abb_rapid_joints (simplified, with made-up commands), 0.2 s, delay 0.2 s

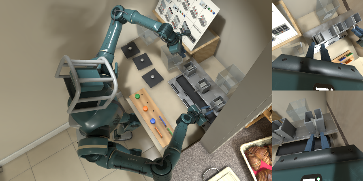R joints 101 20 -118 92 -153 34 91, 627 20 182, 76 43 -49, 50 -87 0, 20. L joints 138 63 -119 107 -82 73 31, 501 303 335, 49 -8 -87, -18 -98 -1, 20. Torso joints 361. Base. Camera 342 -406 1392, -9 42 -90, 99 -1 -11
T_ROB_R: MoveAbsJ [101.0,19.5,-118.1,91.6,-152.5,33.6,90.6], v10, fine, tool0;
T_ROB_R: g_MoveTo 20.3;
T_ROB_L: MoveAbsJ [137.9,62.9,-119.1,106.8,-81.6,72.9,31.1], v10, fine, tool0;
T_ROB_L: g_MoveTo 20.5;
Set_torso [360.5];
Set_base [0.0,0.0,0.0];

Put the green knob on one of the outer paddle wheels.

T_ROB_R: MoveAbsJ [101.6,21.3,-117.7,94.7,-153.0,35.1,90.7], v80, fine, tool0;
T_ROB_L: MoveAbsJ [138.0,63.6,-119.2,109.0,-82.2,73.2,32.6], v50, fine, tool0;
T_ROB_L: g_MoveTo 47.4;
Set_base [0.1,-0.1,0.0];
